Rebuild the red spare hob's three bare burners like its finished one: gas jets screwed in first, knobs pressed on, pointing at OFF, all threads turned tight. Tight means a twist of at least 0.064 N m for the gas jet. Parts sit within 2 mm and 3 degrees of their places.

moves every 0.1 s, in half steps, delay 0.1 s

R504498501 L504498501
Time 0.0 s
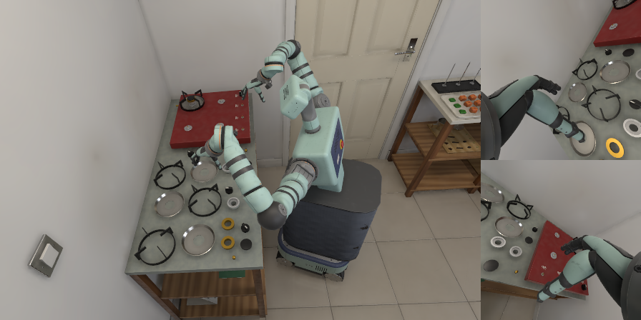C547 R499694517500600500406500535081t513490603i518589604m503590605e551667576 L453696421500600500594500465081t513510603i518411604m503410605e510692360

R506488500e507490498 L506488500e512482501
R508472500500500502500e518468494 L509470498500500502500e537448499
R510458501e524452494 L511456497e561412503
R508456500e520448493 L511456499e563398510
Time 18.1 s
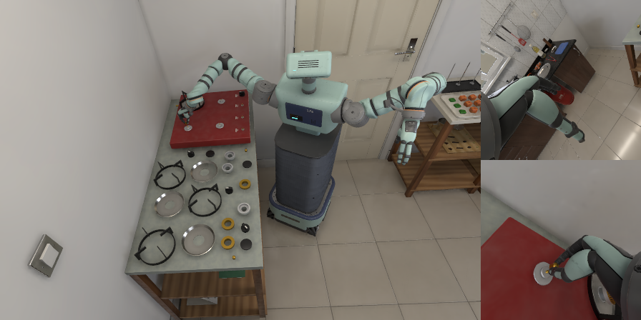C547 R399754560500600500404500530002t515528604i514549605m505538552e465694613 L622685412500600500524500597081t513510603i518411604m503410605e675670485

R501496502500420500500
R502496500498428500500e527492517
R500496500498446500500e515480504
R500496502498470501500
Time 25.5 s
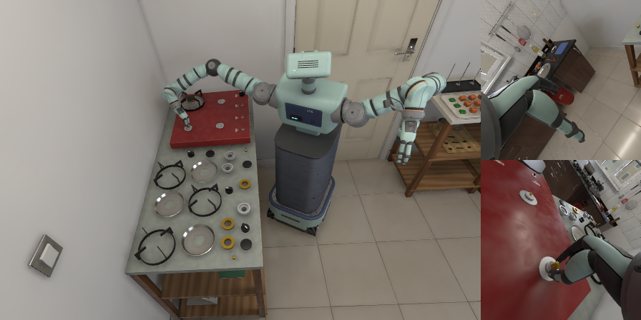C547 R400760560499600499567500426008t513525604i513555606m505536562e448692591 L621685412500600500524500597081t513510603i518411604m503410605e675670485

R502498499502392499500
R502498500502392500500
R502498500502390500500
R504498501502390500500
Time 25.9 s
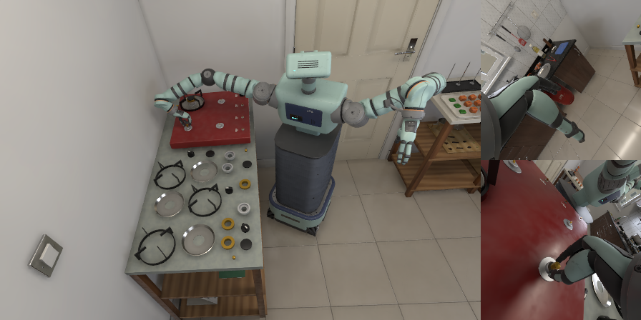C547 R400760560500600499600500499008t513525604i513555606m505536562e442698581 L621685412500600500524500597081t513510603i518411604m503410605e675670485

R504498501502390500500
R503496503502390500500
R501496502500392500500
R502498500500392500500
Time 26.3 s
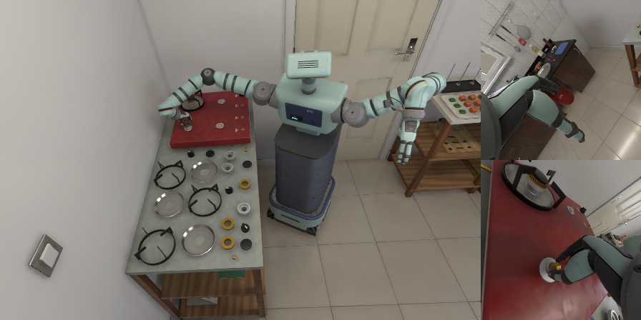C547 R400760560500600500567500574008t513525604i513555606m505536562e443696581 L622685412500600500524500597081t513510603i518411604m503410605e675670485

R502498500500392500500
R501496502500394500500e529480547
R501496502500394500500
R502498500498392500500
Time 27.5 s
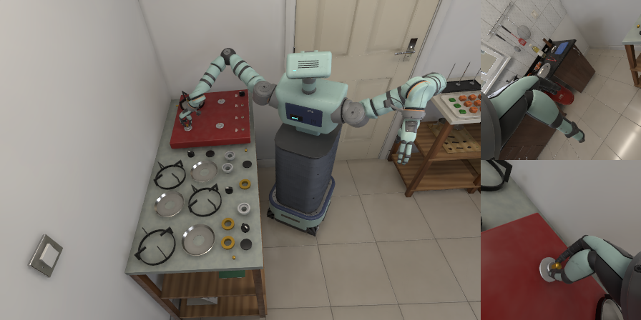C547 R400760560500600501401500487005t513527605i513552606m505536562e470688614 L622685412500600500524500597081t513510603i518411604m503410605e675670484

Rt500504499i501492498
R501498502498504500500t501508497i502489496m500500498
R501498502500512500500t501507497i502491497m500500497
R501498502500530500500t500505498i501493497e489504495
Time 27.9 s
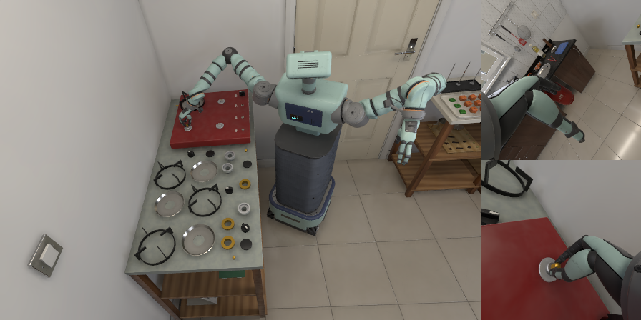C547 R400760560500600500404500473003t513528605i513550606m505536562e471687615 L622685412500600500524500597081t513510603i518411604m503410605e675670484

R501496502500552500500m500500497
R502496500500578500500
R502496500500598500500i501493498m500500497e447500455
R502496500500606500500t501506498
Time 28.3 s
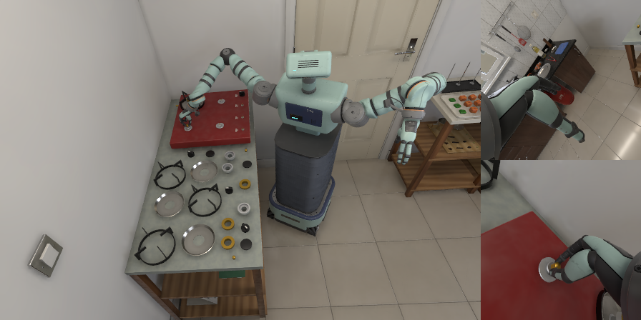C547 R400761560501600500401501511003t513528604i513550605m505537558e467687611 L622685413500600500524500597081t513510603i518411604m503410605e675670485

R502496500500608500500t501508498i501491498m500500498
R502498500502608500500t502509497m500500498
R502498500502606500500t502511497i502490497m500500498
R502496500500606498500t502512497i502488496
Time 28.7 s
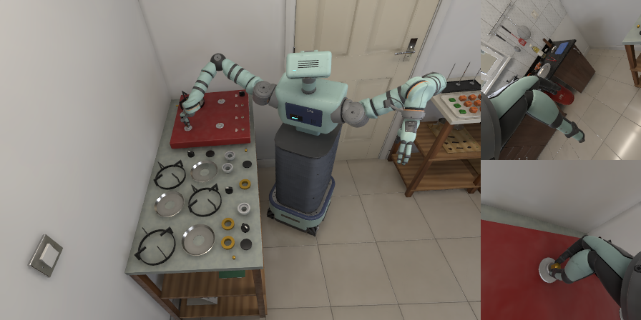C547 R400760560500600499440501580003t512527604i513549606m505537555e454688598 L622685412500600500524500597081t513510603i518411604m503410605e675670485

R502498500500608498500t502513496i502487495m500501498
R502498500500608498500
R502498500500606500500
R502498500500606500500
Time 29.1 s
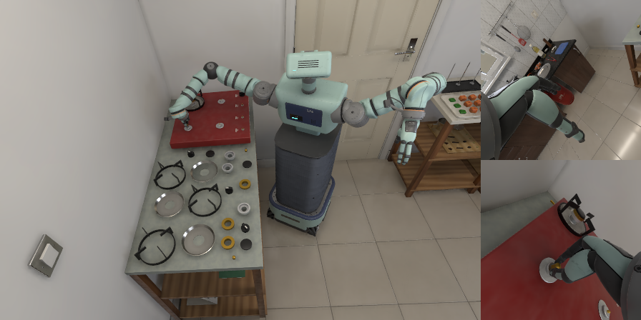C547 R400761560500600500518500598003t512528604i513549606m505538553e446693586 L622685412500600500524500597081t513510603i518411604m503410605e675670485

R502496500500604500500
R500496500500604500500
R500498500500604500500
R502498500500606500500
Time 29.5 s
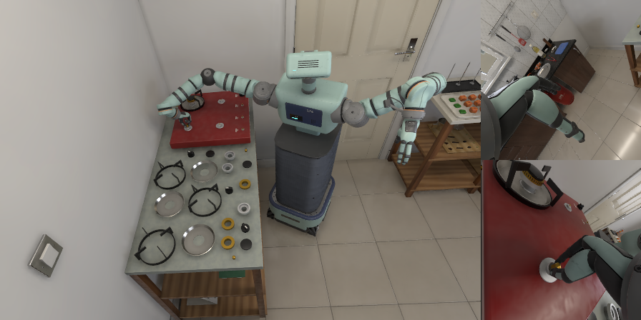C547 R400761560500600500585500553002t512529604i513549606m505538553e442697579 L622685412500600500524500597081t513510603i518411604m503410605e675670485

R502498500500606500500
R500496502500604502500
R500496502500606502500
R501496502500606502500
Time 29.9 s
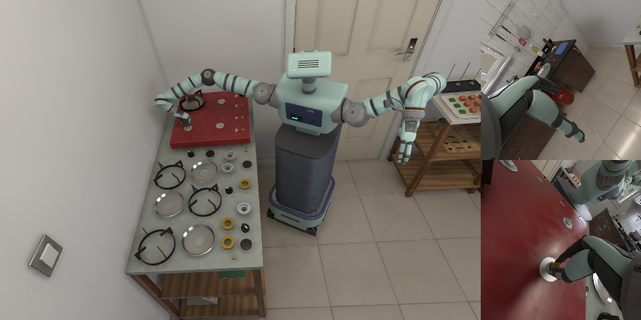C547 R400761560500600500597500475002t513529604i513550606m505538553e443698583 L622685412500600500524500597081t513510603i518411604m503410605e675670485

R501496502498606501500e538460553
R501498502498606501500
R501498502498606500500e555462560
R501496502500608500500
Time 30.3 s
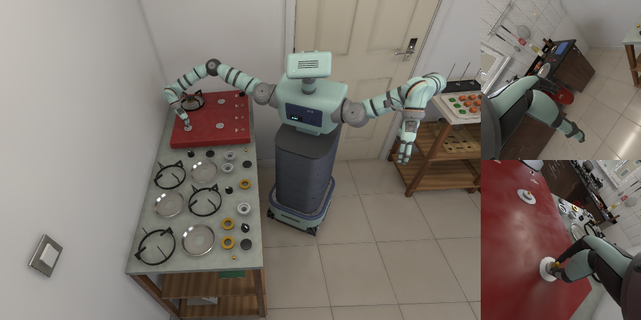C547 R400761560500600500548501412002t514529604i513550606m505538553e451689594 L622686412500600500524500597081t513510603i518411604m503410605e675671485

R501498502500604502500
R503496503500586502500
R504496501500564502500t501508498i502490497
R502498500500536502500t500503499i500496499
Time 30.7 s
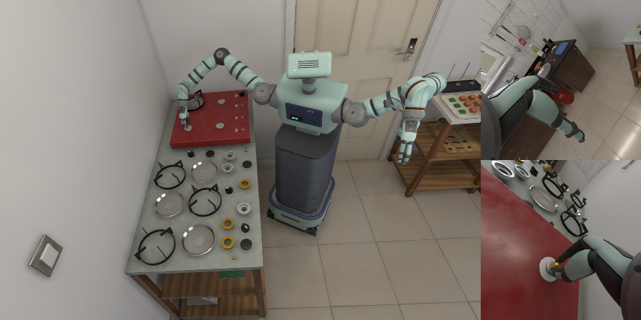C547 R400761560500600501474501403002t514529604i513550606m505538553e462681603 L622685412500600500524500597081t513510603i518411604m503410605e675670485

R501496502500514500500t500499500i500501500
R501498502500504500500
Rt500499500i500502500
Rt500498500i499502500
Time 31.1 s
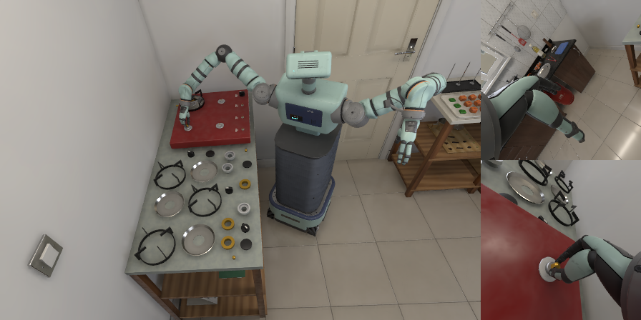C547 R400761560500600501458501409005t514527604i513551606m505538553e465678603 L622685412500600500524500597081t513510603i518411604m503410605e675670484

Rt500497500i499503500
Rt500498500
R502496500i500502500m500500503
R502496500500496500500i500501499m500500504
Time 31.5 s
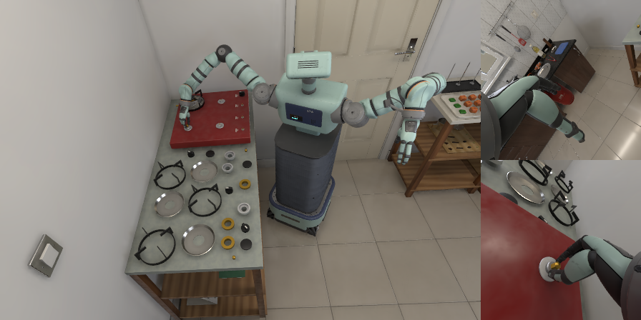C547 R400761560500600501458501409009t513524604i512554606m505538553e465678603 L622685412500600500524500597081t513510603i518411604m503410605e675670485

R502496500500476500500m500499507e490518506
R501498502500452500500t499500500
R501498502500424500500m500501503
R502498500500404500500m500500502
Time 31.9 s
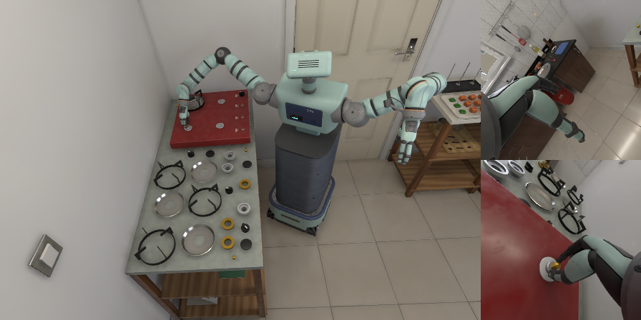C547 R400761560500600501484501401009t513524604i513555605m506537560e463681604 L622685412500600500524500597081t513510603i518411604m503410605e675670485

R500498500500398500500i500499500
R500496498500396500500
R502496499500394500500m500500501
R504498501500394500500
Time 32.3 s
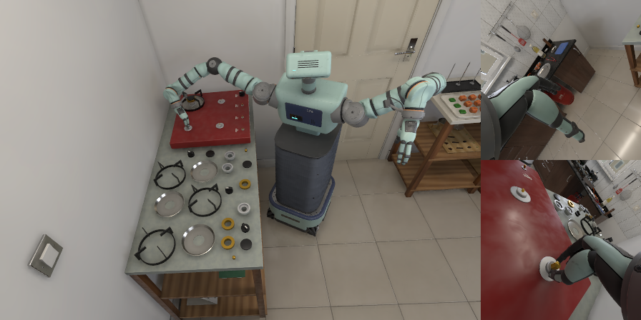C547 R400761560499600500558500419009t513524604i513554605m506537561e451689594 L621685412500600500524500597081t513510603i518411604m503410605e675670484

R504498501502396500500
R502498500502396500500
R502498500502396499500
R502496500502396500500
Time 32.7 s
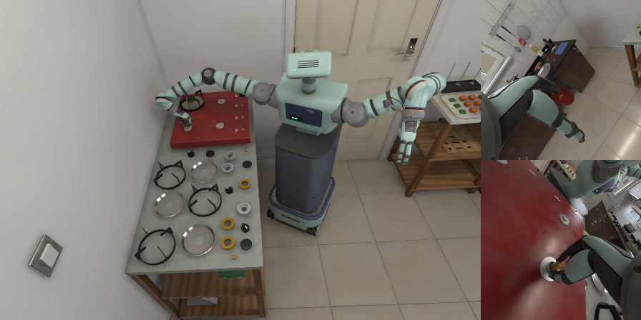C547 R400761560500600499599500485009t513524604i513554605m506537562e443697583 L621685412500600500524500597081t513510603i518411604m503410605e675670485

R504496501502394500500
R504496501502394500500
R502498500502394500500
R501498502500394500500
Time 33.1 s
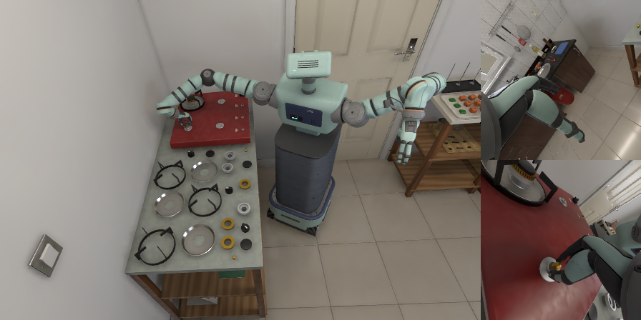C547 R400761560500600500579500561009t513524604i513554605m506537562e442697579 L622685412500600500524500597081t513510603i518411604m503410605e675670485

R501496502500396500500
R503496503500398500500
R504496501500396500500
R502496500500396500500e531484549
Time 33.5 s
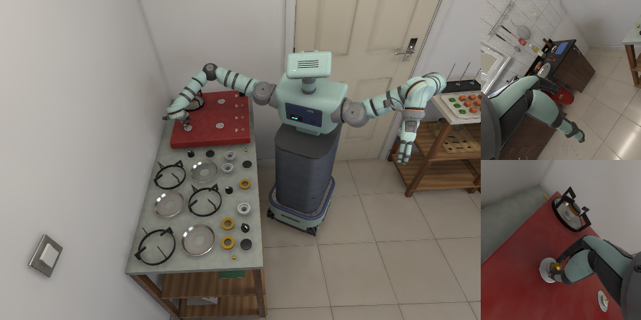C547 R400761560500600500510500599009t513524604i513554605m506537562e445693586 L622685412500600500524500597081t513510603i518411604m503410605e675670485

R502496500498398500500
R501498502498398500500
R501498502500398500500
R501498502500398502500e555488560
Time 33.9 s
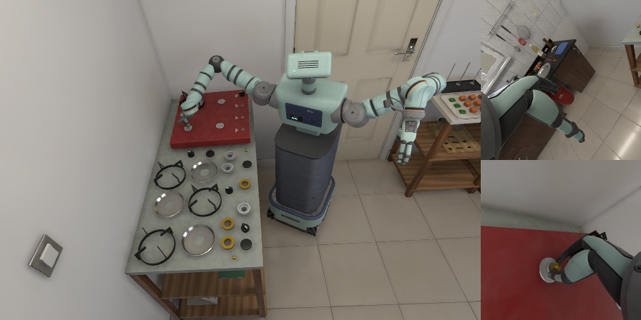C547 R400761560501600501435500576009t513524604i513554605m506537562e454689598 L622685412500600500524500597081t513510603i518411604m503410605e675670485

R501498502498398500500
R501496502498400500500t500503500i500498500e556500554
R501496504498418500500t500505500i500496500
R499496504498440500500i500496500
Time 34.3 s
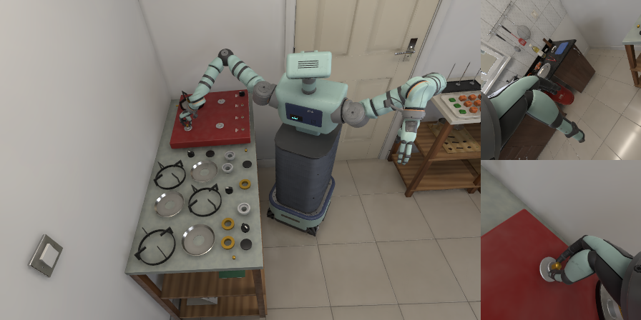C547 R400761560500600501400500509007t513526604i513553605m506537562e466687610 L622685412500600500524500597081t513510603i518411604m503410605e675670485

R500496502498468500500t500505500i500499500
Rt500502499i500498499
R500498502498504500500t501507498i501493498m500500499
R500498502498512500500t501511496i502488496m500500497
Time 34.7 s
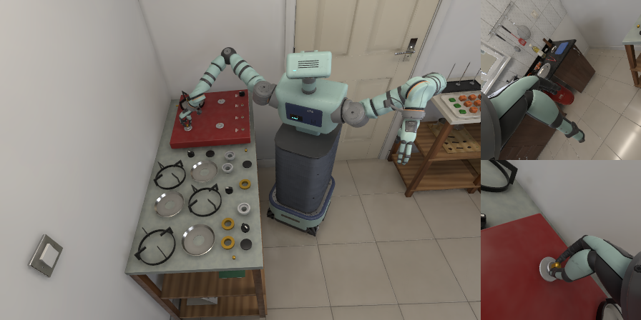C547 R400761560500600501401501489004t513528605i513552605m506537562e470687613 L622685412500600500524500597081t513510603i518411604m503410605e675670484

R500496502500530500500t501512496i502488496e487504493
R502496500500552500500t501513496m500500497
R500496500500576500500m500500497
R500498500500596500500e445502451
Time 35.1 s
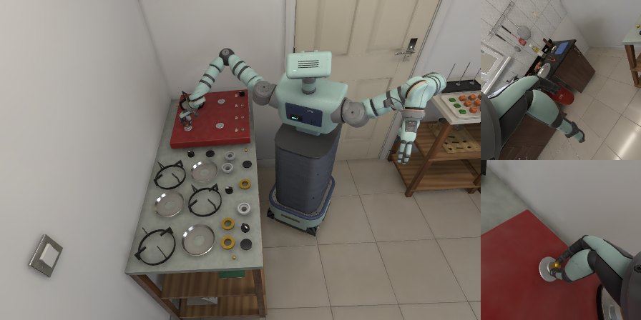C547 R400761560501600500402501519002t512529604i513550605m506537558e467687611 L622685413500600500524500597081t513510603i518411604m503410605e675670484

R502498500501606502500t503512496m500500497
R501496502502608500500
R501496502502606500500
R502498500502606500500t504513496i501491497m500500498
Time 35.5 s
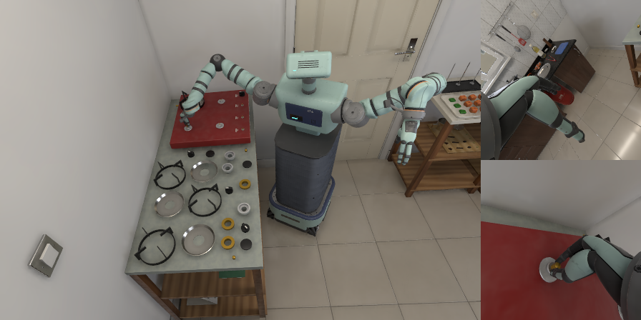C547 R400761560500600499444501583002t511528604i513549605m506537555e455688599 L622685412500600500524500597081t513510603i518411604m503410605e675670485

R502498500500606500500
R502498500500606500500
R501498502500606500500
R501498502500604500500
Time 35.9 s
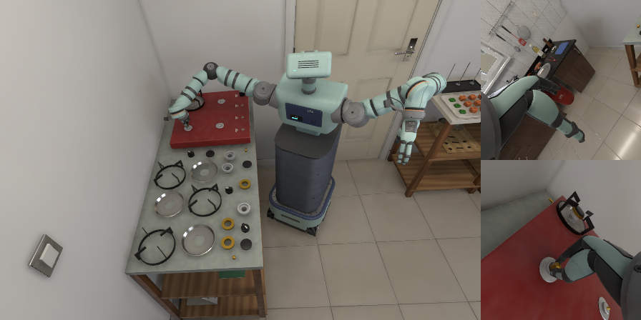C547 R400761560500600499521501598002t511529604i513550605m506537554e446692587 L622685412500600500524500597081t513510603i518411604m503410605e675670485

R502496500500604498500
R500496500500604498500
R501498502500604500500
R501498502501604502500
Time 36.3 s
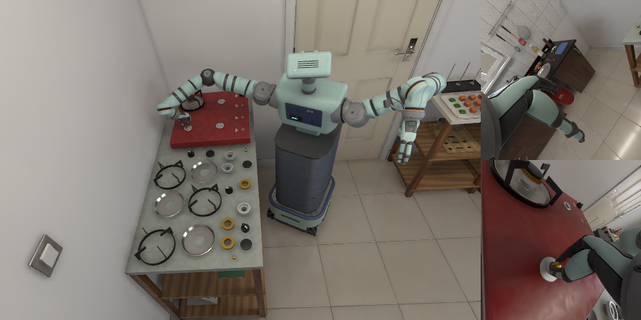C547 R400761560500600499586500552002t512530604i513550605m506537554e442697580 L621685412500600500524500597081t513510603i518411604m503410605e675670485

R501498502500602500500
R501496502500602500500
R501496502500604500500
R501498502500604502500
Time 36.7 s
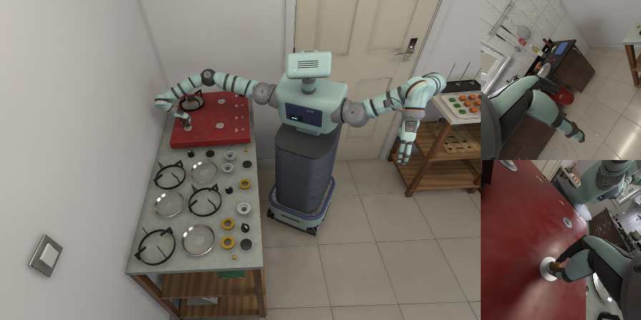C547 R400761560500600501597500475002t512530604i513550605m506537554e442698581 L622685412500600500524500597081t513510603i518411604m503410605e675670485

R501498502500604502500
R501496502500604502500t504511496m500501499e541460556
R501496502498604501500
R504498501498606501500
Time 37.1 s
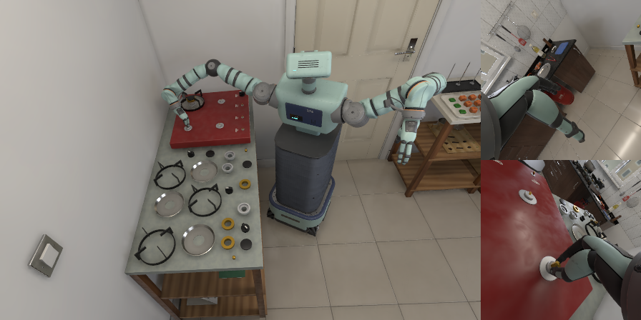C547 R399761560500600501549501413002t514530604i513551605m506538553e449691592 L622685412500600500524500597081t513510603i518411604m503410605e675670485

R504498501500606500500
R504496501500600502500
R504496501500582502500
R504496501498562501500t500508497i501492497
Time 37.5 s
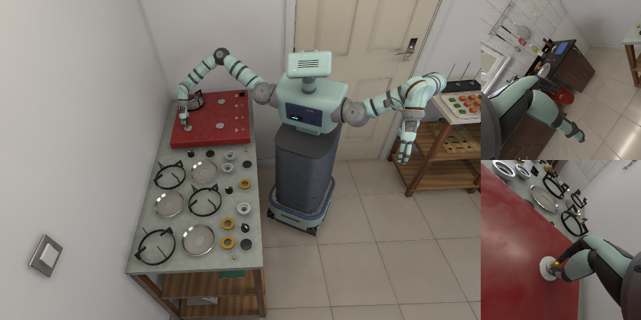C547 R400761560500600501474501403002t514530604i513551605m506538553e461681603 L622685413500600500524500597081t513510603i518411604m503410605e675670484

R502496500498536501500t500503499i500497499
R502496500500516500500t501500500i500501500
Rt501499500i500502500
Rt501499500i500502500
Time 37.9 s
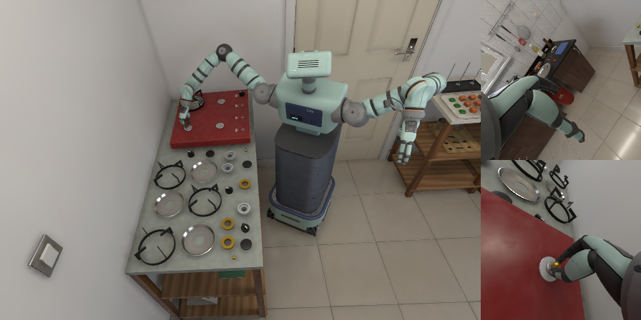C547 R400761560500600500451500413004t514528604i513552605m506538553e465677603 L622685412500600500524500597081t513510603i518411604m503410605e675670484

Rt501498500i500502500
hold
R502498500500496500500
R502498500500476500500t499499500m500499504
R502498500500452500500t499499500m500498506e481530503
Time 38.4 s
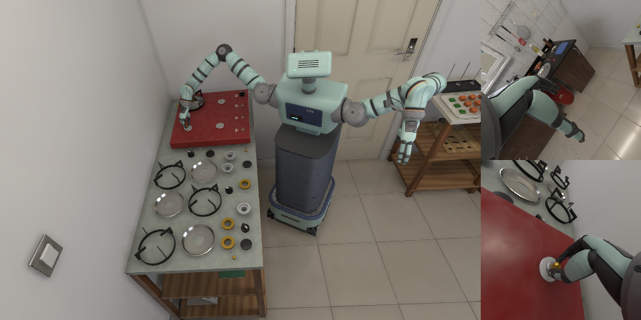C547 R400761560500600500455500411007t515526604i513554605m506538553e465677603 L622685412500600500524500597081t513510603i518411604m503410605e675670484

R502498500500426500500m499499507
R500498502500406500500t499499500
R500498502500398500500m500500504
R502496500500398500500m500500502
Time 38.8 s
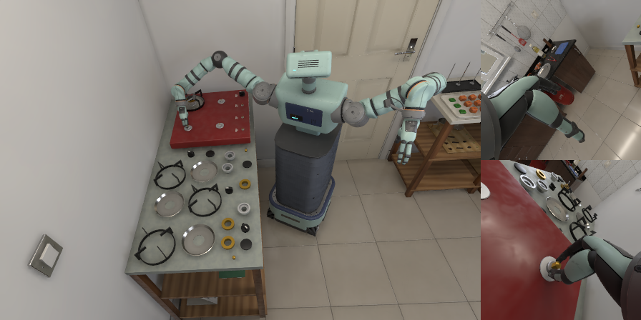C547 R400761560500600500514500401008t513525604i513554605m505536560e458684601 L622685413500600500524500597081t513510603i518411604m503410605e675670484

R502496499500398500500m500500502
R502498500502398500500
R504498501502396500500
R504498501502396499500
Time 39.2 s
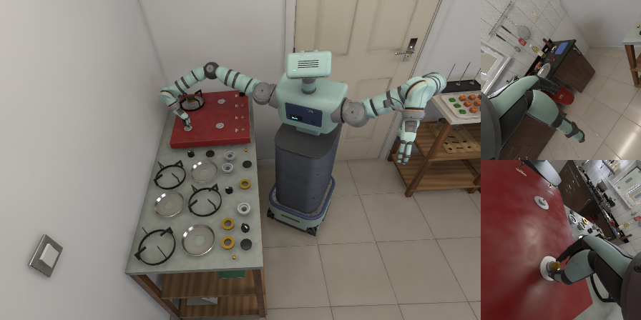C547 R400761560499600500580500440008t513525604i513554605m505536562e447693589 L621685412500600500524500597081t513510603i518411604m503410605e675670485

R502498500502398500500
R502498500500398500500
R504496501502396500500
R504496501502396500500
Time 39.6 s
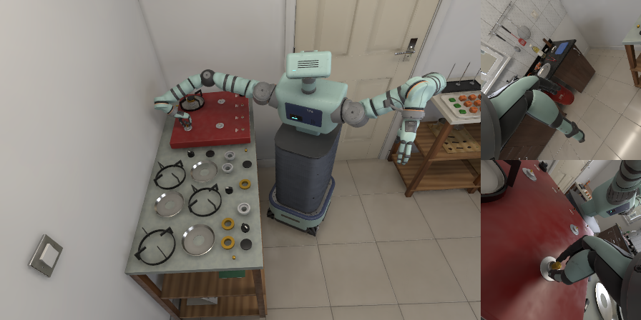C547 R400761560500600499599500514008t513525604i513554605m505536562e442698580 L621685412500600500524500597081t513510603i518411604m503410605e675670485

R504498501502396500500
R501498502500396500500
R501496502500396500500
R502496500500398500500
